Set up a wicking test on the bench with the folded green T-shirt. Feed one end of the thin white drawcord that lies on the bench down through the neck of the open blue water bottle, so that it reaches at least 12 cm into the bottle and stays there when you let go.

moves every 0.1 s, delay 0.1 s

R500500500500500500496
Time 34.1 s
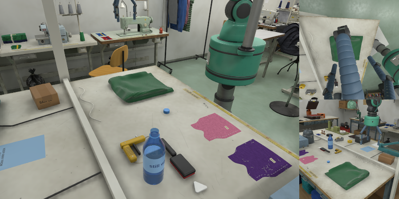C530 R458554583500600500527500596128e570419586

R498502496
R495507489500501500485
R491514478
R487521468500502500488
R484525461
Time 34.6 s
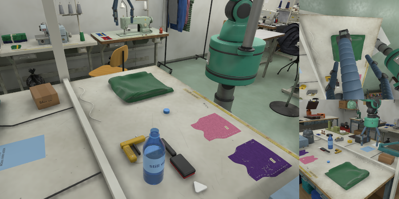C530 R454560574500600500529500596102e565422583

R482528458500503500487
R481528456500504501500
R481529456499503501487
R482529456499503501500
R481529457499504501487
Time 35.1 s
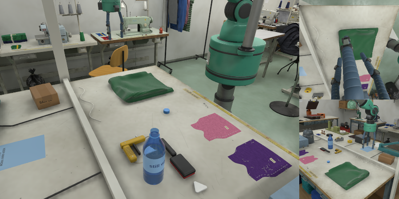C530 R445575551501600501535499594077e550434571

R481529456499504501500
R481529456499504501487
R481529457499504501500
R481528456499504501495
R481528456499504501500
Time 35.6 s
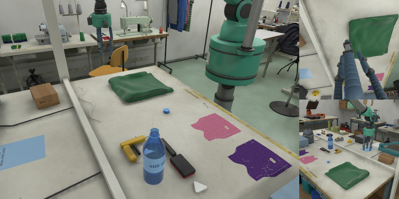C530 R434591527500600501542499591048e538449558

R482529456499504501500
R482531457499504501500
R482533460499504501500
R483537462499503501500
R485541466500503501500
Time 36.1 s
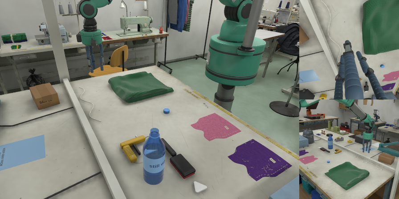C530 R425609504501600500548499588048e527470545

R487544471500503501500
R489546476499502501500
R492543483
R495537488499501501500
R496527493
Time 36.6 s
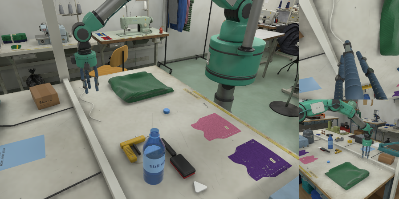C530 R420632492501600501551499586048e519491536

R498519497
R499510499
hold
hold
hold
hold
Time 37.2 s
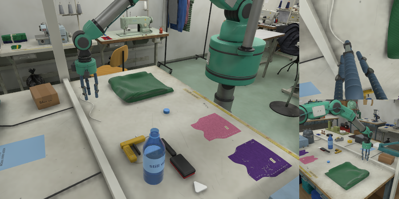C530 R420637491500600500551500586048e518495535

R500500500
R500502500
R500504501
R500505501
R500504501
R501504500
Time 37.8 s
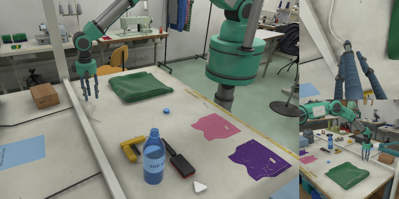C530 R420639491500600500551500586048e518496535

R501505500
R501505501
R501505501
R501505501
R500505500
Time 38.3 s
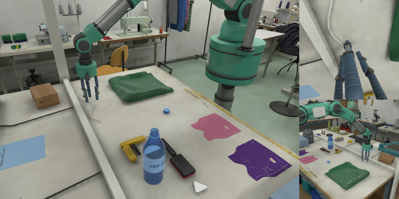C530 R420642492500600500551500586048e517498535

R500504500
R500504501
R501504501
R500505500
R500505500
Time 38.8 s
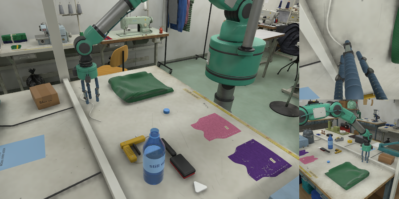C530 R420644492500600500551500586048e517500535

R500505500
R500506500
R500506500
R500506500
R500500500
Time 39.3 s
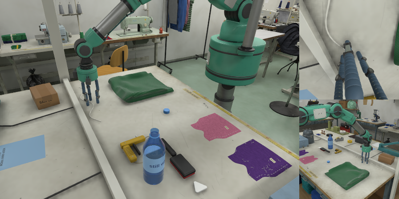C530 R420647492500600500551500586048e516501535

hold
hold
hold
hold
hold
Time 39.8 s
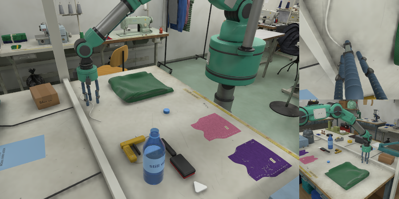C530 R420647492500600500551500586048e516501535

R501500500500500500477
hold
hold
hold
hold
hold
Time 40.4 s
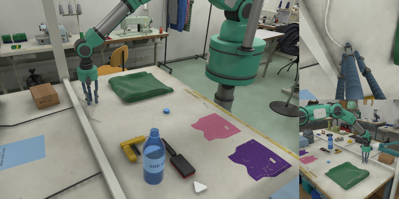C530 R420647492500600500551500586025e516501535

R499500500500500500483
hold
R500501500500500500486
hold
R500501500
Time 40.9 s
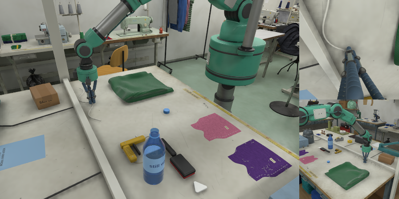C530 R420647492500600500551500586006e516502535

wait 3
R500499500
R501497500
R501491500
R501484499
R501476498
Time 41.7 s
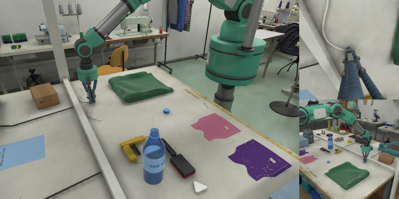C530 R420645492500600500551500586006e517499535

R501469498
R502462498
R502456498
R503451497
R503447496
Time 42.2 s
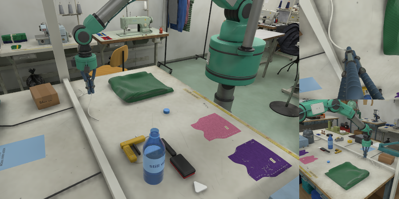C530 R421626490499600500551500586006e522485536

R503445495
R504445494
R506447492
R508447489
R511449486
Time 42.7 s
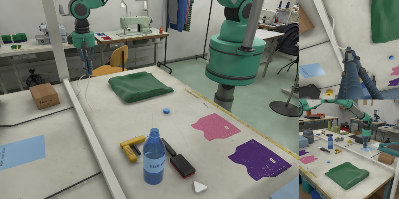C530 R423597487500600500551500586006e530469537

R513452482
R515456478
R518460474
R523465470
R525469466
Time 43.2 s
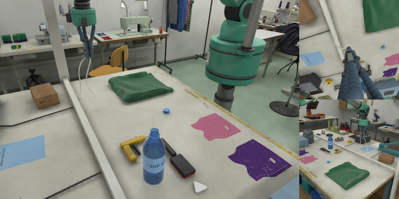C530 R432573476500600500551500586006e539458534

R527473462
R528477461
R529480460
R531482458
R531485457
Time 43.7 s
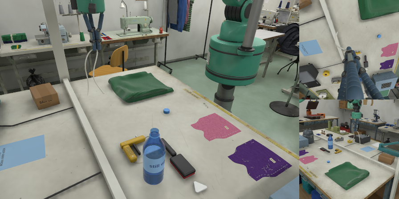C530 R447560455500600500551500586006e549453525

R531486457
R531485457
R531486458
R531487457
R531488457
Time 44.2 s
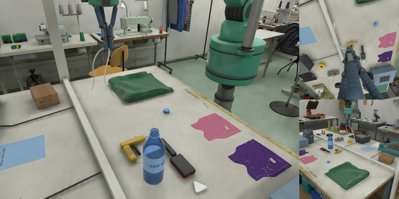C530 R464552432500600501551500586006e557453515

R531489457
R531490458
R529493460
R528496462
R524498466
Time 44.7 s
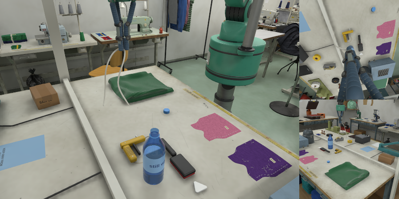C530 R481547409500600501551499586006e564457503

R521499470
R517502476
R513502482
R510502488
R507501492
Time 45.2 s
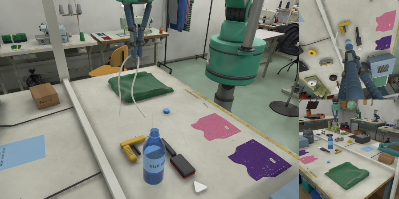C530 R490548396500600500551500586006e567462497

R504500496
R501500498
R500500499
hold
hold
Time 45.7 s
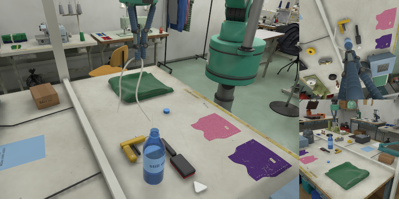C530 R492548394500600500551500586006e568462496

hold
hold
hold
hold
hold
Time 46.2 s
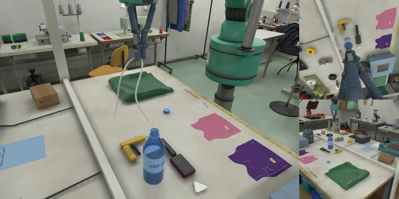C530 R492548394500600500551500586006e568462496

hold
hold
hold
hold
hold
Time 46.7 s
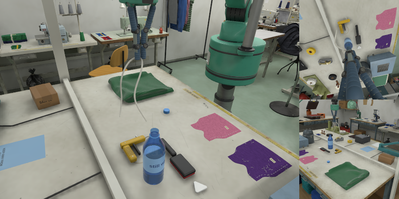C530 R492548394500600500551500586006e568462496

hold
hold
hold
hold
hold
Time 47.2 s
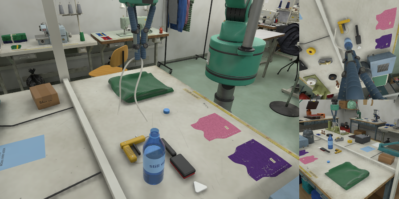C530 R492548394500600500551500586006e568462496

hold
hold
hold
hold
hold
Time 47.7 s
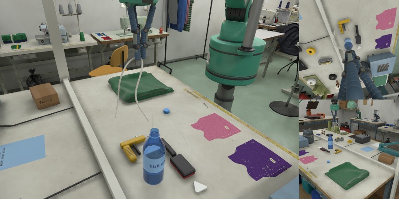C530 R492548394500600500551500586006e568462496

hold
hold
hold
hold
hold
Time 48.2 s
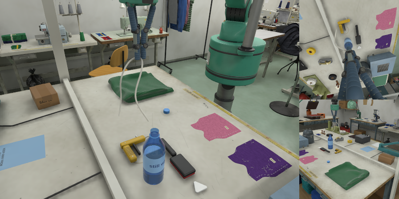C530 R492548394500600500551500586006e568462496

hold
hold
hold
hold
hold
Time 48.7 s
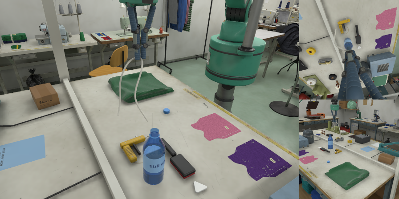C530 R492548394500600500551500586006e568462496

hold
hold
hold
hold
hold
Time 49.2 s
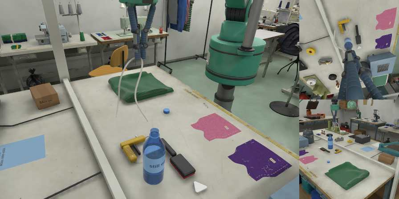C530 R492548394500600500551500586006e568462496

hold
hold
hold
hold
hold
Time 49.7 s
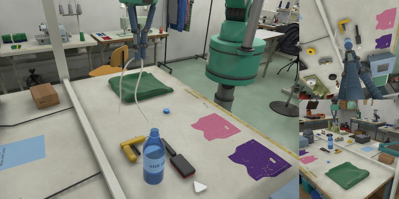C530 R492548394500600500551500586006e568462496

hold
hold
R501500500
R502501500
R503502499
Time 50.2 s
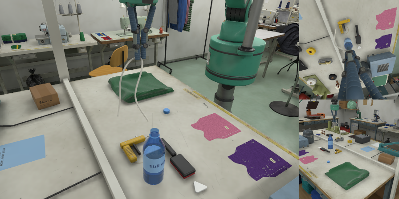C530 R492548394500600500551500586006e568462496

R504503499
R506505498
R507507498
R507508497
R506508497
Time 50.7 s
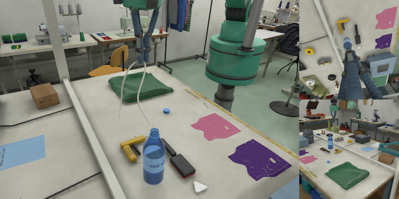C530 R495551393500600500551500586006e569462495

R506509497
R506509497
R506509497
R505509497
R506509496
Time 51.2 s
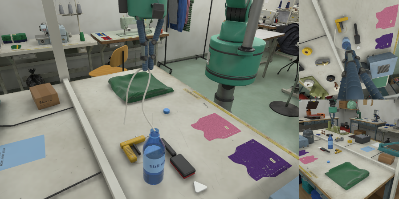C530 R498556391500600500551500586006e570462494

R507510495
R510512494
R511515493
R511519492
R510523491
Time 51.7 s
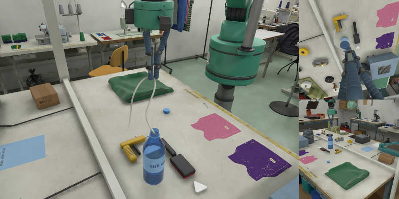C530 R503563388500600500551500586006e572465491

R507527491
R503529491
R499532492
R496532492
R494529491
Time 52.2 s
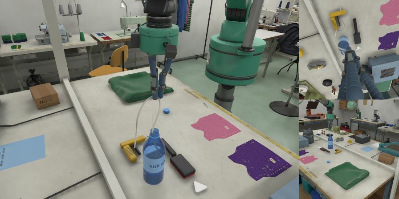C530 R505579383500600501551499586006e571474486

R493526491
R494523491
R495519491
R497513492
R498509494
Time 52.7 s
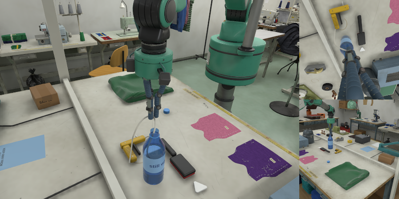C530 R502592378500600501551499586006e568486481

R499503496
R500502498
hold
hold
hold
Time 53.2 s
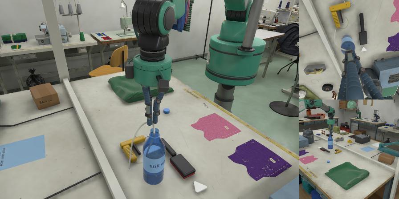C530 R501594377500600500551500586006e568487481

hold
hold
hold
hold
hold
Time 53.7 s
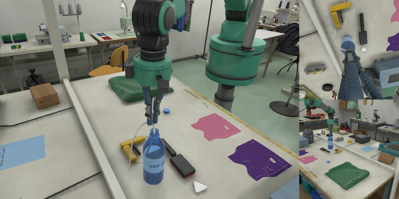C530 R501594377500600500551500586006e567487481

R500500500500500500519
hold
hold
hold
hold
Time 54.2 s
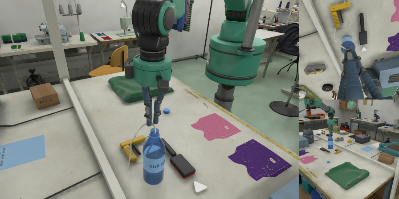C530 R501594377500600500551500586026e567488481

hold
R500499501500500500526
hold
R500498500
hold
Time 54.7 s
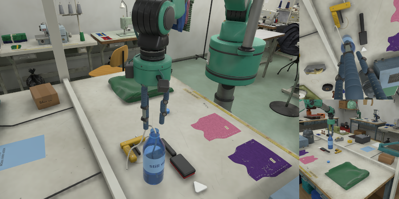C530 R501594377500600500551500586051e567487481

R500499500500500500513
R500498500
R500495500500500500512
R501490500
R501483501500500500525
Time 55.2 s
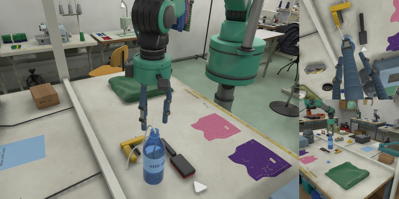C530 R501592377500600500551500586075e568486481

R501473502
R503464505500500500540
R506459509500500500528
R509458513
R510465514
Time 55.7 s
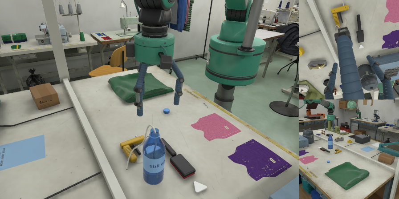C530 R503575379500600500551500586128e571474486

R510473514
R508481511
R505488507
R502495503
hold
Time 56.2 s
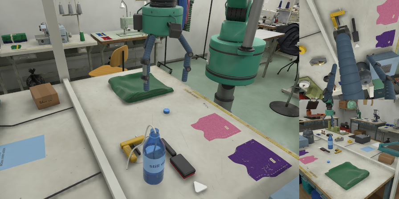C530 R507564385500600500551500586128e574464491

hold
hold
hold
hold
hold
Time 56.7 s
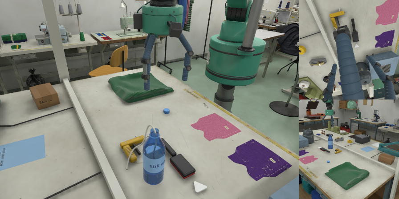C530 R507564385500600500551500586128e574464491

hold
hold
hold
hold
hold
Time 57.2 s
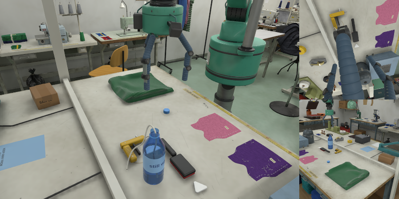C530 R507564385500600500551500586128e574464491

done
